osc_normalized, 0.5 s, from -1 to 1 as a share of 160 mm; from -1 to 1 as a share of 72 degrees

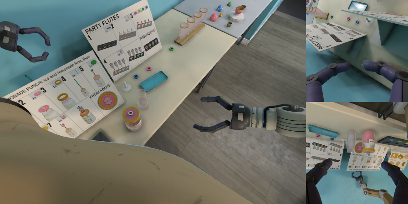R 324 -67 210, 0 87 -50, -100 0 0, 99, tips 0 -58 146, 0 57 146. L 335 581 281, 51 -41 -76, -85 -10 -52, 24, tips 0 20 130, 0 -20 130. Base. Camera 76 26 662, 44 17 -88, 37 -93 0

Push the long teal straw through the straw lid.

[0.000, 0.000, 0.000, 0.000, 0.000, 0.000, -0.57, 0.000, 0.000, 0.000, 0.000, 0.000, 0.000, -0.379, 0.297, -0.132, -0.253, 0.112, 0.432, 0.61, 0.000, 0.000, 0.000, 0.000, 0.000, 0.000, 0.000, 0.000, 0.000]
